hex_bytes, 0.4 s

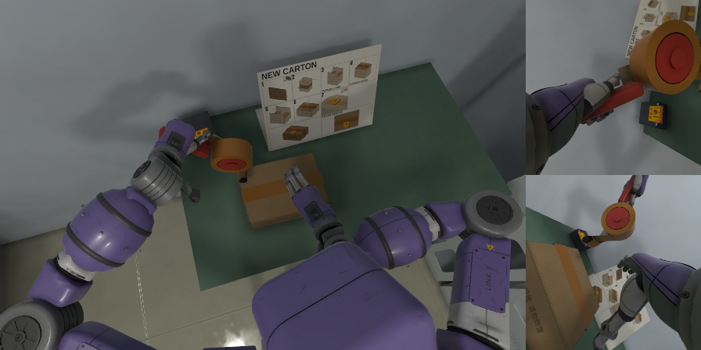R 123 750 227, 19 80 57, -67 -32 67, 96, tips 15 -29 113, 21 121 114, 4 122 115, -12 123 111. L -210 649 332, -38 85 36, -41 19 -89, 0, tips 64 -96 79, 22 -38 76, 4 -39 70, -12 -41 65. Base. Camera 987, 0 94 35, 100 0 0

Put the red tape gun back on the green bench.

5DA9555227D93FD40F00080188C8487FD7B78218017D78088008008009DA3CB6C98B27DB9A1FFF800800800800800800800800800800800800800800800
